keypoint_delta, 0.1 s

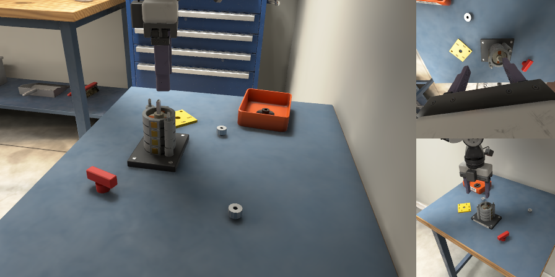R -66 193 552, 1 100 0, 6 0 -100, 73. Camera 322, 2 49 87, 100 -3 0

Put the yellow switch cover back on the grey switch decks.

R508516549480500496521500504
